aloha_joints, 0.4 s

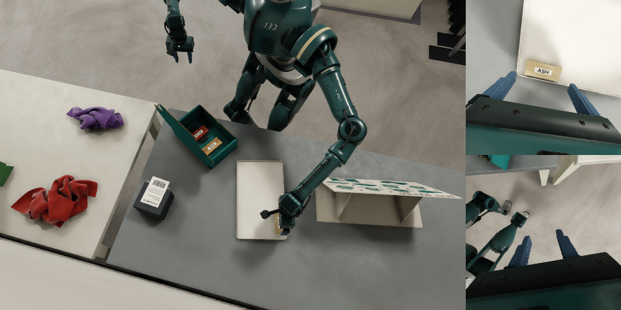R joints 48 63 -49 133 78 -103 16, 330 -248 182, 0 0 -100, 71 -70 0, 50. L joints 71 70 -89 67 91 -71 -43, 455 548 75, 2 -1 -100, -64 -77 0, 104. Torso joints 423. Base. Camera 776 663 1289, -26 -33 -91, -77 64 -1
[1.231, 1.221, -1.549, 1.167, 1.591, -1.235, -0.749, 0.94, 0.840, 1.095, -0.860, 2.317, 1.362, -1.803, 0.287, 0.45, 0.423, 0.000, 0.000, 0.000]

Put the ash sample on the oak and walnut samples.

[1.130, 1.147, -1.554, 1.065, 1.609, -1.137, -0.775, 0.93, 0.839, 1.096, -0.860, 2.318, 1.362, -1.802, 0.287, 0.45, 0.423, 0.000, 0.000, 0.000]
